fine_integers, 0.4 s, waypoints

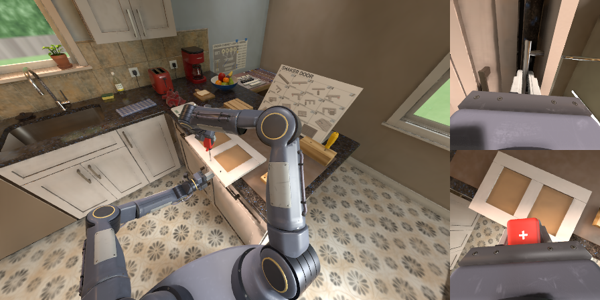R 617 -144 1114, 39 -36 -85, -67 -74 1, 42. L 563 -146 894, 29 -96 1, 0 1 100, 11. Base. Head -19 45. Camera 52 -28 1597, 67 -24 -71, -33 -94 0
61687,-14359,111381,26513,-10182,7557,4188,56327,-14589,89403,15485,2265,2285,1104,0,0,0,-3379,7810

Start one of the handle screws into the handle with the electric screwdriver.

61650,-14271,110747,26514,-10185,7575,3175,56295,-14645,89608,15451,2216,2339,0,0,0,0,-3349,7810
